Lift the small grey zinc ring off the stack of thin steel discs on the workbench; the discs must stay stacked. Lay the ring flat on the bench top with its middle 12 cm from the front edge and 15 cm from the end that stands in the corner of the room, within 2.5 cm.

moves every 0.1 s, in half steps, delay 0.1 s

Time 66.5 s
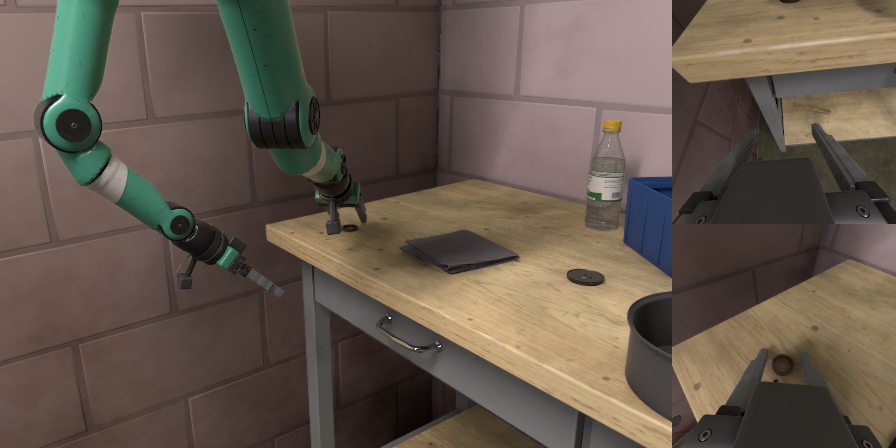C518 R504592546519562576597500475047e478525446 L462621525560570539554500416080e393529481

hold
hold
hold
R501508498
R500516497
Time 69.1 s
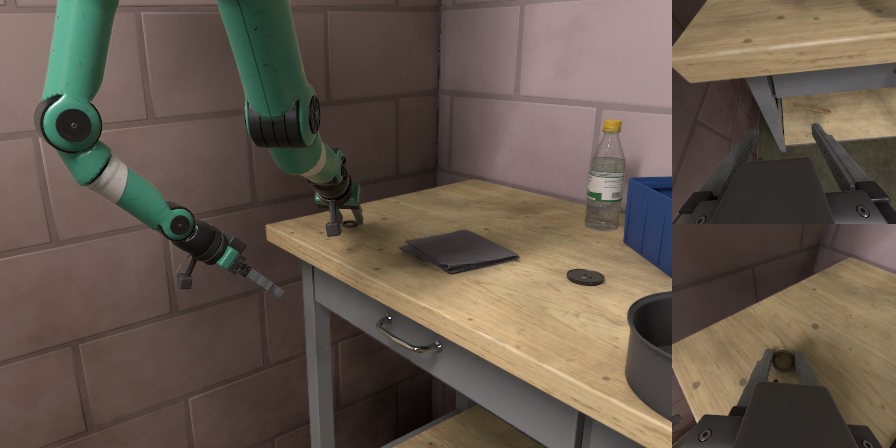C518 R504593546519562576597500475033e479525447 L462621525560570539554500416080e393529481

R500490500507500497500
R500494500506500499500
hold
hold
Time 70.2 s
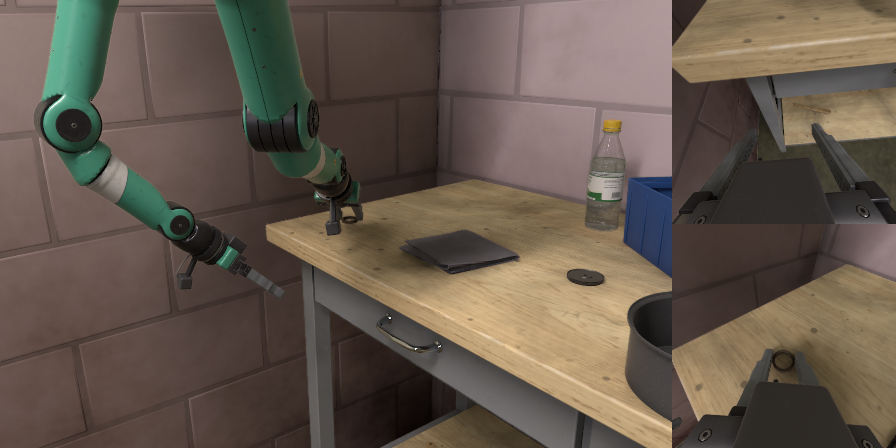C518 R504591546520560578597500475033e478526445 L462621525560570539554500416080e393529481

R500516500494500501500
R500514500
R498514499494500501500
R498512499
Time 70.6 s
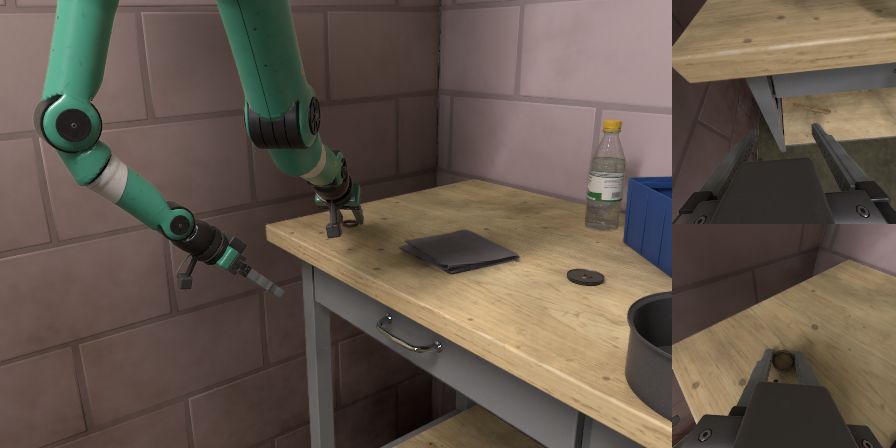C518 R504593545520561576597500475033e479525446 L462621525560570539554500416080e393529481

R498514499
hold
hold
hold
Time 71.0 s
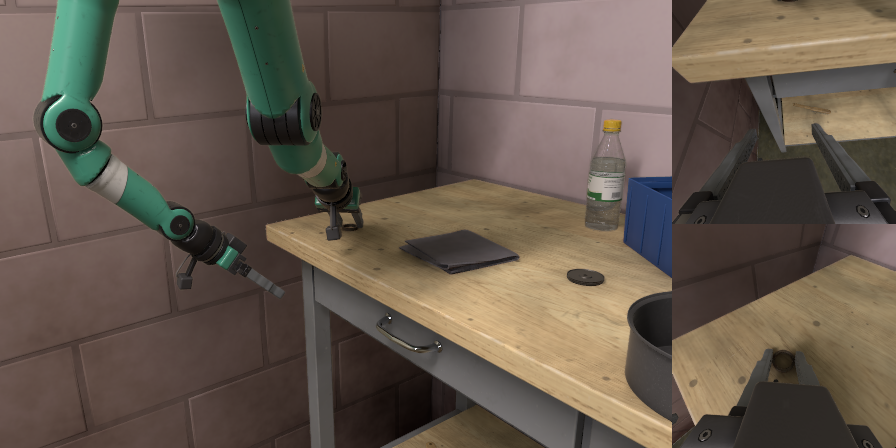C518 R503595545519563576597500475033e479524448 L462621525560570539554500416080e393529481

hold
hold
R501500498500500500515
hold
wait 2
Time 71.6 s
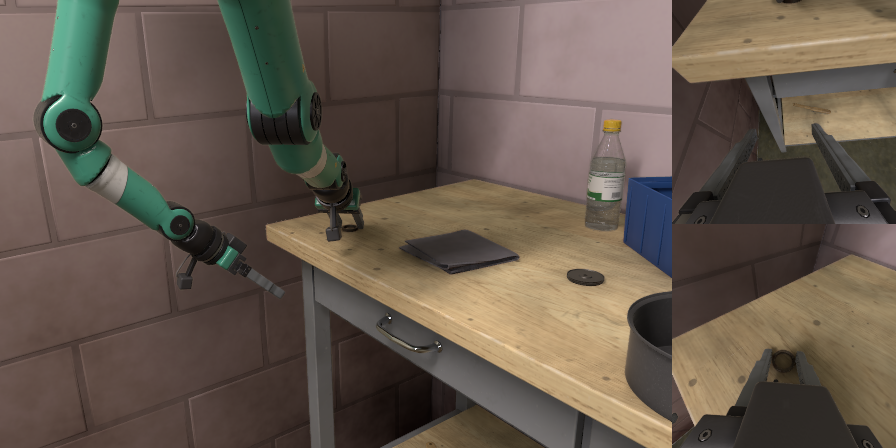C518 R503595545519563576597500475042e479524448 L462621525560570539554500416080e393529481

R500492497500500500533
R497474488
R492452470
R486428448499500502500
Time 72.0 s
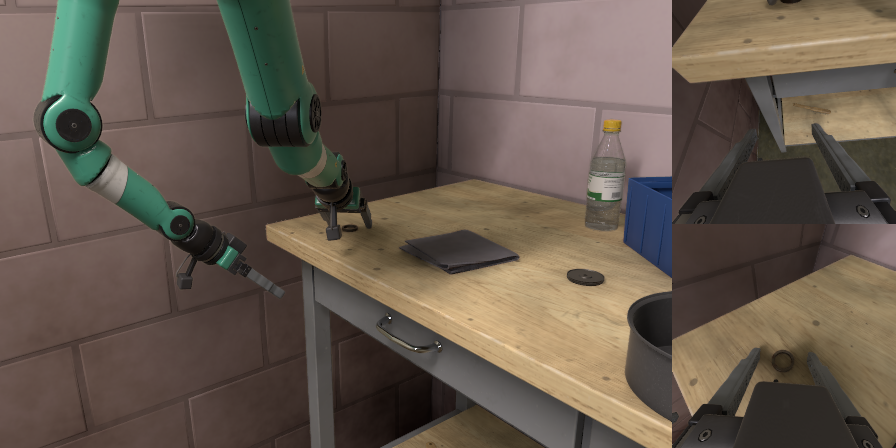C518 R503594545519563575597500475076e479525446 L462621525560570539554500416080e393529481

R482412428
R479408416497500500500
R478418420
R485446445
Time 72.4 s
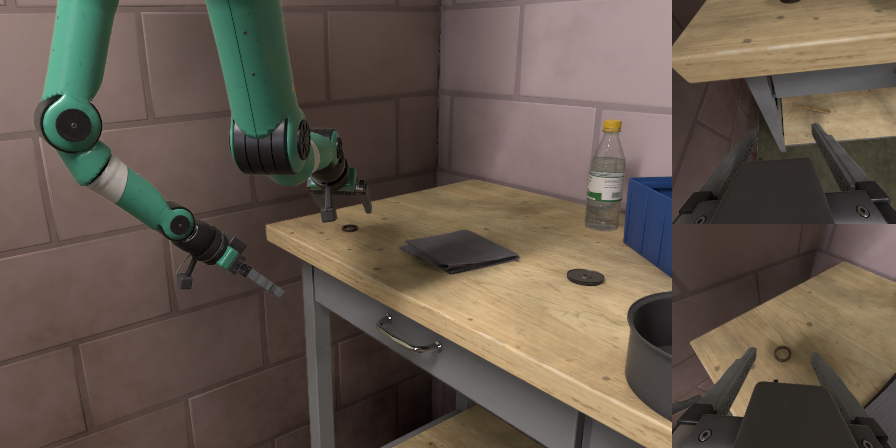C518 R501582535519563575597500475080e475531431 L462621525560570539554500416080e393529481

R492472470
hold
R500496497
hold
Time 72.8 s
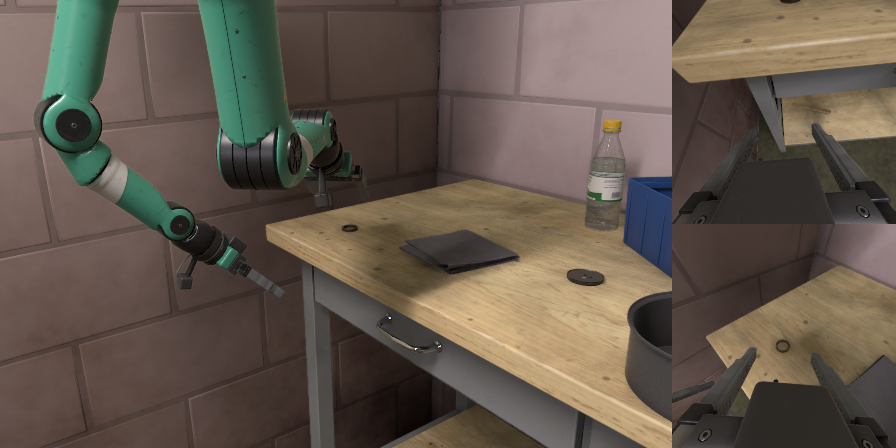C518 R499576528519564574597500475080e473533423 L462621525560570539554500416080e393529481

hold
hold
hold
hold
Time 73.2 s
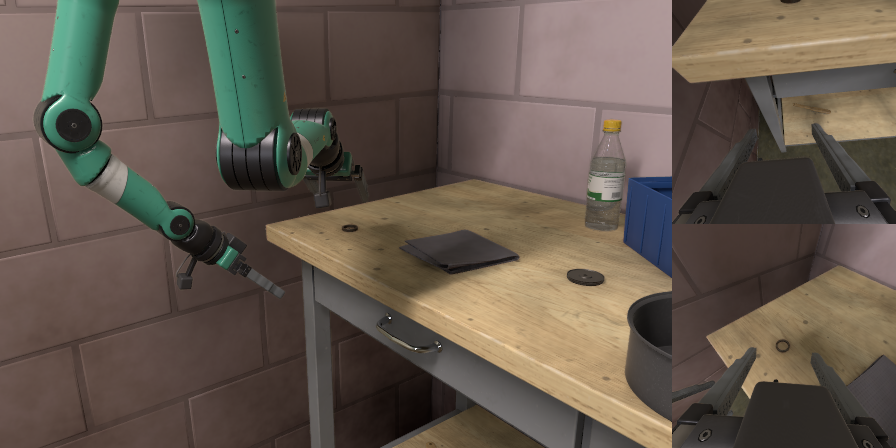C518 R499576528519564574597500475080e473533423 L462621525560570539554500416080e393529481

hold
hold
hold
hold
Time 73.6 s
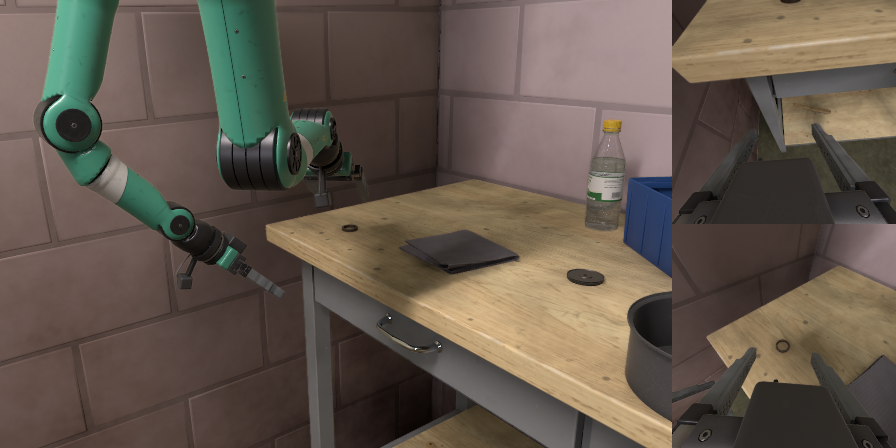C518 R499575528519564575597500475080e473533423 L462621525560570539554500416080e393529481

done
